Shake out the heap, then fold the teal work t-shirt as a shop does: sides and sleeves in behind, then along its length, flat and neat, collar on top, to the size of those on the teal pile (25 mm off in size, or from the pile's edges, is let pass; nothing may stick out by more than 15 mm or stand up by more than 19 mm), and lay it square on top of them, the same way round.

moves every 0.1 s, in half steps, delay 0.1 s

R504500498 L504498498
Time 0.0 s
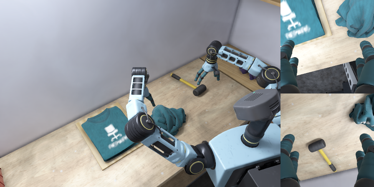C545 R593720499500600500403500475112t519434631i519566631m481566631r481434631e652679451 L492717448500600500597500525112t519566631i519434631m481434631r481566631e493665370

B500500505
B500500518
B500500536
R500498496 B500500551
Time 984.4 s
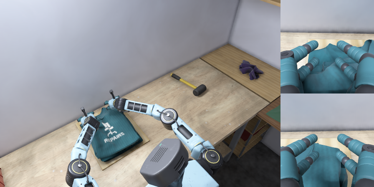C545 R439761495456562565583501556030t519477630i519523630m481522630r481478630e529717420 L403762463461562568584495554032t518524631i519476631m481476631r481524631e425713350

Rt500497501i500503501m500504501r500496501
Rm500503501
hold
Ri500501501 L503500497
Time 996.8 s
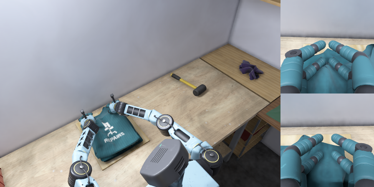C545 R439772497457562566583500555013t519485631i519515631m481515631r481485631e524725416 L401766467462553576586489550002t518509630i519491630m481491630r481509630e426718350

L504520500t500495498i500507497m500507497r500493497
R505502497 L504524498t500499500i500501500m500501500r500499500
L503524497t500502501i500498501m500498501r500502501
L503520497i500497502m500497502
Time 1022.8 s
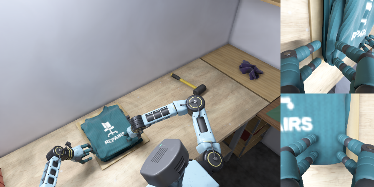C545 R476772436479593531583500555035t519475631i519525631m481526631r481475631e561703429 L416771407557571543557429542023t518520631i519481631m481481630r481519631e401721309

L504520500511500486500t500500501
L504518500508500490500t500500501
L505512502507500492500
Li500499500
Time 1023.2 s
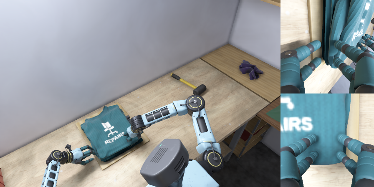C545 R476772436479593531583500555035t519475631i519525631m481526631r481475631e561703429 L417775407562563546551423538023t518520631i519481631m481481631r481519631e401726308

hold
L502500499
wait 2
L504498498
L504498500t500502500i500498500m500498500r500502500
L507496501
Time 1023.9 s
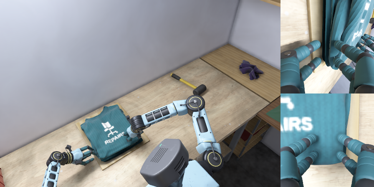C545 R476772436479593531583500555035t519475631i519525631m481526631r481475631e561703429 L417775407563562547550421537023t518520631i519480631m481480631r481520631e401727308

L509494505t500504500i500496500m500496500r500504500
L511492506
L514490507t500505500i500495500m500495500r500505500
L514490507
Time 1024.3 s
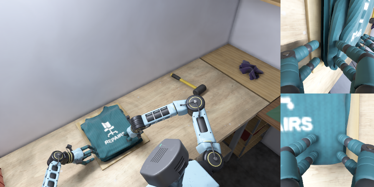C545 R476772436479593531583500555035t519475631i519525631m481526631r481475631e561703429 L418775408563562547550421537030t518523632i519477631m481477631r481523631e401727308

L514490507499498498500t500504500i500495500m500495500r500505500
L514490507t500503500
L514490507m500497500
L514490507
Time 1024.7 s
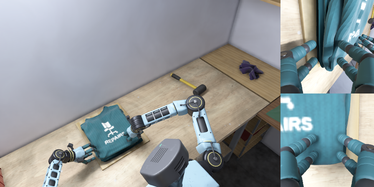C545 R476772436479593531583500555035t519475631i519525631m481526631r481475631e561703429 L420773409563561547549421537039t518528632i519472631m481472631r481528632e401726309

L514490507t500501500i500499500r500501500
L514490507
Rr500498501 L514492507t500501500i500499500m500499500r500501500
L514492507
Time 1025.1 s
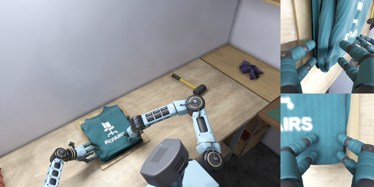C545 R476772436479593531583500555035t519475631i519525631m481526631r481475631e561703429 L422772410563561547549421537042t518529632i519471631m481471631r481529632e401726310

L514492507
L512492508
L511494506
Rr500499500 L511494506
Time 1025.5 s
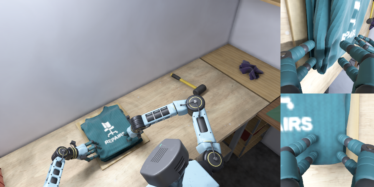C545 R476772436479593531583500555035t519475631i519525631m481526631r481474631e561703429 L424771412563561547549421537043t518530632i519471631m481470631r481529631e401725311

L511494506
L511496504
L508496503
L507496501
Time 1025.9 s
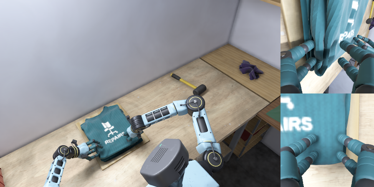C545 R476772436479593531583500555035t519475631i519525631m481526631r481474631e561703429 L426770413563561547549421537043t518530632i519471631m481470631r481529631e401725311

L505496502
hold
hold
hold
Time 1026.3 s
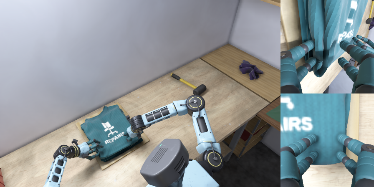C545 R476772436479593531583500555035t519475631i519525631m481526631r481474631e561703429 L426770413563561547549421537043t518530632i519470631m481470631r481529631e401725312

R502498499
R502494499
R502486499
R502478499
R503472501500498500500
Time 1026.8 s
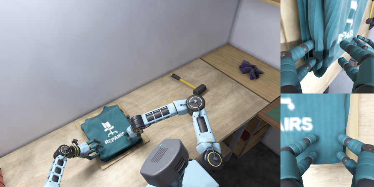C545 R476771436479593531583500555035t519475631i519525631m481526631r481474631e561703429 L426770413563561547549421537043t518530632i519470631m481470631r481529631e401725312

R503470503r500501500
R503476505496498500500
R503484507490500498500t500499500i500501500m500501500r500500499
R503492516483498497500
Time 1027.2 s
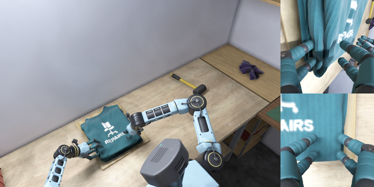C545 R476766436479593530583501556035t519475631i519525631m481526631r481474631e562701428 L426770413563561547549421537043t518530632i519470631m481470631r481529631e401725312

R504498522478498495500t500498500r500499500 L502500499
R505500531473498495500t500499500i500501500m500501500
R507502534471498494500t500499500i500501500m500501500r500499500
R505502535471498494500r500499500
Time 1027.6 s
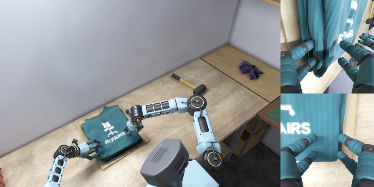C545 R476766440482597518582505556037t519473631i519526631m481526631r481473631e563703429 L426770413563561547549421537043t518530632i519470631m481470631r481529631e401725312

R505504535472498495500t500499500i500502500m500502500r500499500
R503504531473498495500t500499500r500499500
R504506527473498495500i500501500m500501500
R504506518478498495500
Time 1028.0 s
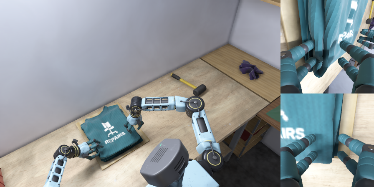C545 R477767446485599501582512556039t519472631i519528631m481528631r481473631e561706429 L426770413563561547549421537043t518530632i519470631m481470631r481529631e401725312

R502508510483498497500
R503512505
R501516502496500500500
R501522502
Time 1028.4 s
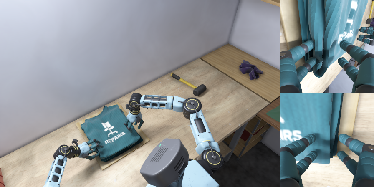C545 R477769448487599491582516555040t519472631i519528631m481528631r481472631e558709429 L426770413563561547549421537043t518530632i519470631m481470631r481529631e401725312

R500526500
R500526500
R502522499
R502518499
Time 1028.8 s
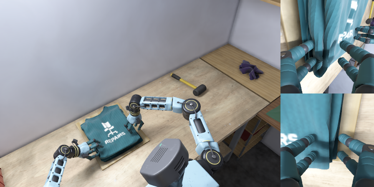C545 R477773448487599491582516555040t519472631i519528631m481528631r481472631e557711430 L426770413563561547549421537043t518530632i519470631m481470631r481529631e401725312

hold
R502506499
hold
Rt500499500r500499500
hold
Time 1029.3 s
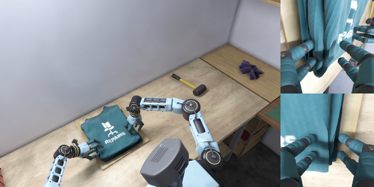C545 R477775448486599491582516555040t519472631i519528631m481528631r481472631e557712430 L426770413563561547549421537043t518530632i519470631m481470631r481529631e401725312

hold
Rt500500501m500499500r500500501
R501502497500500500500t500501500i500499500
Rt500505499i500491498m500492498r500508499
R501502497498500501500t500511497i500483496m500483496r500516496
R501502497499500503500t500517495i500475491m500475491r500525491
R501502497499500503500t500519494i500474490m500474490r500527489
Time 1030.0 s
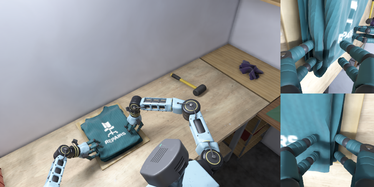C545 R476775448486598490582517555023t519479630i519518629m481518629r481480630e557712430 L426770413563561547549421537043t518530632i519470631m481470631r481529631e401725312

R501502497499500503500t500513496i500483493m500484493r500518493
R500500496497500503500t500505500i500496500m500494499r500507499
R500500496497500503500t500501501i500500502m500498501r500503501
R500502496497500503500t500500501i500501502m500500502r500501501
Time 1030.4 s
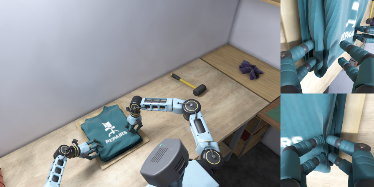C545 R476775448484598489581519555002t519489628i519506626m481508626r481491627e558713430 L426770413563561547549421537043t518530632i519470631m481470631r481529631e401725312

R498502496497500503500t500500501i500502502m500501502r500499501
R498502496497500503500r500500501
R498502496497500503500i500500501m500500501
R500502496498500505500t500501500i500498500m500497499r500502500
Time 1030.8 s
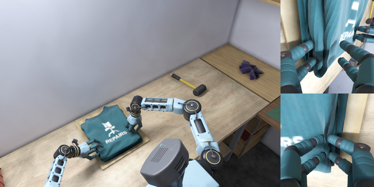C545 R476775447482598488581522554003t519489629i519508628m481509628r481491628e558713430 L426770413563561547549421537043t518530632i519470631m481470631r481529631e401725312

R500502496496500506500t500505499i500492497m500491497r500508497
Rt500508498i500488495m500488495r500511495
R499502498495500504500t500513495i500482491m500481490r500518491
R498502496495500504500t500515492i500478487m500477486r500522487
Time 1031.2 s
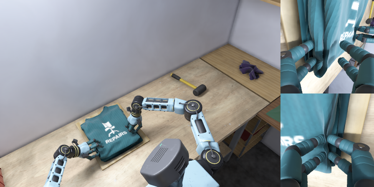C545 R476775447479597486580525554001t519490629i519507628m481508629r481492628e559714430 L426770413563561547549421537043t518530632i519470631m481470631r481529631e401725312

R498502496496500506500t500518491i500474484m500474484r500526484
R500502496496500506500t500518490i500473483m500473483r500527483
R500504496m500472482
R500504496497500503500
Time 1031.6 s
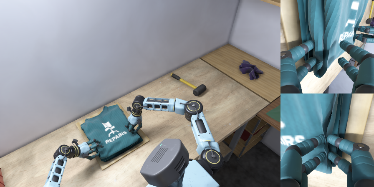C545 R475775447476596484580529553000t519491629i519507628m481508629r481492628e560715430 L426770413563561547549421537043t518530632i519470631m481470631r481529631e402725312

Rt500519490
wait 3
R499502498
R499500498498500501500
R499498498
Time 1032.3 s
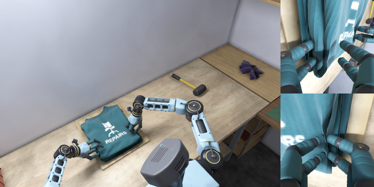C545 R475775447475595483579530553000t519491629i519507628m481508629r481492628e561715430 L426770413563561547549421537043t518530632i519470631m481470631r481529631e402725312

R501496497
R502496499499498503500
R502494499
R504496500498500505500
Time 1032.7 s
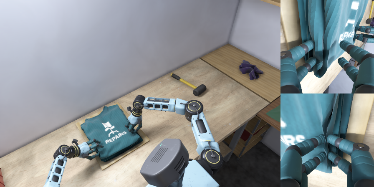C545 R475774447474595483579531553000t519491629i519507628m481508629r481492628e561715430 L426770413563561547549421537043t518530632i519470631m481470631r481529631e401725312

R505496502494500507500
R507498501493500510500
R508498503493500510500
R508498503493500510500
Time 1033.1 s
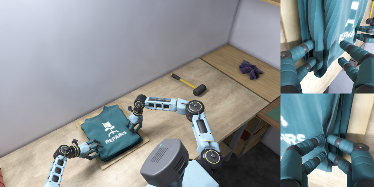C545 R475774447471594480578535552000t519491629i519507628m481508629r481492628e563716431 L426770413563561547549421537043t518530632i519470631m481470631r481529631e401725312

R508498503493500510500
R511500504493500510500
R511500506493500510500
R511500506493500510500
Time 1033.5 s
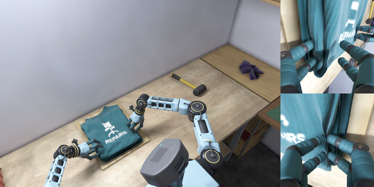C545 R476774448466591477576541551000t519491629i519507628m481508629r481492628e566718431 L426770413563561547549421537043t518530632i519470631m481470631r481529631e401725312

R511498506493500510500
R513500505493500510500r500528482
R513500505493500510500
hold
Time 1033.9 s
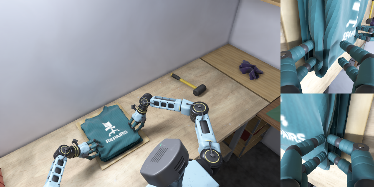C545 R478774449461588474573547549000t519491629i519507628m481508629r481492628e569719431 L426770413563561547549421537043t518530632i519470631m481470631r481529631e401725312

R508500503498500505500
hold
hold
hold
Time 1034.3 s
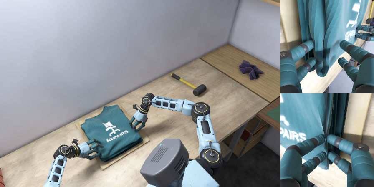C545 R479774450458586472572550548000t519491629i519507628m481508628r481492628e571720431 L426770413563561547549421537043t518530632i519470631m481470631r481529631e401725312

R504498498498500501500
R504498500
R507498501497500503500
R508498503
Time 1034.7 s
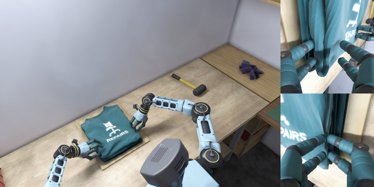C545 R479774450458586471571551548000t519491629i519507628m481508628r481492628e571720431 L426770413563561547549421537043t518530632i519470631m481470631r481529631e401725312

R510500502498500505500
R511500504498500505500
R511500504496500506500
R511498504495500504500
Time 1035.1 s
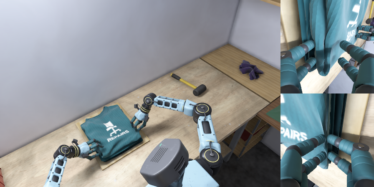C545 R480774451455584470570554547000t519490629i519507628m481507628r481492629e572721431 L426770413563561547549421537043t518530632i519470631m481470631r481529631e401725312

R511498504495500504500
R510500502495500504500e503496501
R511500504496500506500e504500500 Le501492506
R511498504
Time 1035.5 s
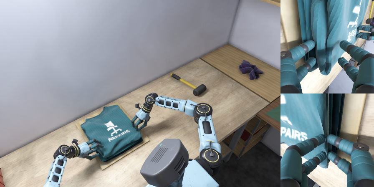C545 R482774451453582468569557546000t519490629i519507628m481507628r481492629e574722430 L426770413563561547549421537043t518530632i519470631m481470631r481529631e401725312

R508498503497500503500
hold
R504500498
hold
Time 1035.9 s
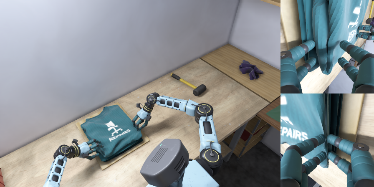C545 R483774452451581467568559545000t519490629i519507628m481507628r481492629e575722430 L426770413563561547549421537043t518530632i519470631m481470631r481529631e401724312

R504498498501500502500
hold
hold
hold
hold
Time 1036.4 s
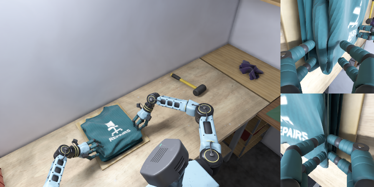C545 R483774452451581467567559545000t519490629i519507628m481507629r481491629e575722430 L426770413563561547549421537043t518530632i519470631m481470631r481529631e401724312

hold
Rt500516492i500477486m500476486r500524486
Rt500514493i500480489m500479488r500521488
Rt500512494i500482490m500481490r500519490
R501500497t500506498i500491497m500491496r500510496
Rt500496501i500505501m500505501r500496501
Rt500493502i500510503m500510502r500492502
Rt500492502i500511503m500511503r500490503
Ri500508502m500507502
Rt500496501i500506501m500505501r500494501
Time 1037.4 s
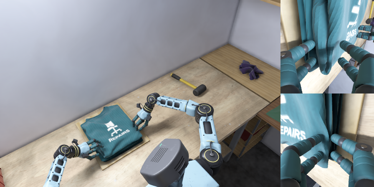C545 R483774452451581467567559545016t519483631i519516631m481516631r481484631e575722430 L426770413563561547549421537043t518530632i519470631m481470631r481529631e401724312

R499498498t500498500i500503500r500497500
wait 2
Rt500497500i500503500m500503500r500497500
hold
R501500497500498500500
hold
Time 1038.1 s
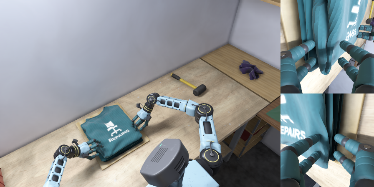C545 R482774452451581467567559545026t519479631i519521631m481521631r481479631e575722430 L426770413563561547549421537043t518530632i519470631m481470631r481529631e401724312

Rt500499500i500501500m500502500r500499500
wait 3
R502498499t500499500i500501500 L501498497
R504498500t500498500i500502500m500501500r500498500 L498498496
R508496503 L495498494
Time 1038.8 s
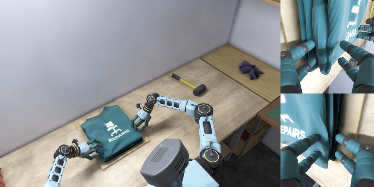C545 R482774452451581467567559545030t519477631i519523631m481523631r481477631e575722430 L426770413563561547549421537043t518530632i519470631m481470631r481529631e401724312

R511494506t500498500i500503500m500502500r500497500 L494498492t500501500i500499500m500499500r500501500
R517492508 L491498489
R520492511500502500500t500497500i500503500m500504500r500497500 L488496488501502502500
R521490512 L485494487i500499500r500501500
